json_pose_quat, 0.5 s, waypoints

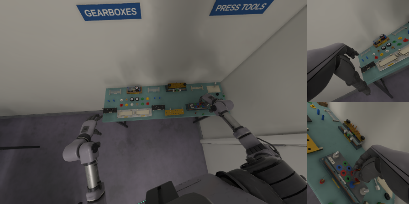R 372 -524 84, 3 1 -100, 100 9 4, 3, tips 15 37 124, 21 54 124, 5 55 125, -12 43 56, -28 40 51. L 436 276 231, 21 -9 -97, -94 24 -23, 96, tips 15 12 123, 26 -105 124, 5 -106 125, -16 -106 122, -40 -102 103. Base. Camera 213 -19 933, 34 -13 -93, -35 -94 0
{"right": {"position": [0.372, -0.524, 0.084], "rotation": [0.011, 0.674, 0.738, 0.014], "gripper": 0.003, "thumb": [0.015, 0.037, 0.124], "index": [0.021, 0.054, 0.124], "middle": [0.005, 0.055, 0.125], "ring": [-0.012, 0.043, 0.056], "little": [-0.028, 0.040, 0.051]}, "left": {"position": [0.436, 0.276, 0.231], "rotation": [0.056, -0.608, 0.786, -0.100], "gripper": 0.096, "thumb": [0.015, 0.012, 0.123], "index": [0.026, -0.105, 0.124], "middle": [0.005, -0.106, 0.125], "ring": [-0.016, -0.106, 0.122], "little": [-0.040, -0.102, 0.103]}, "base": [0.000, 0.000, 0.000]}

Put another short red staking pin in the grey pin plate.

{"right": {"position": [0.373, -0.525, 0.082], "rotation": [0.016, 0.683, 0.730, 0.015], "gripper": 0.000, "thumb": [0.014, 0.047, 0.121], "index": [0.021, 0.052, 0.124], "middle": [0.005, 0.047, 0.121], "little": [-0.027, 0.040, 0.051]}}
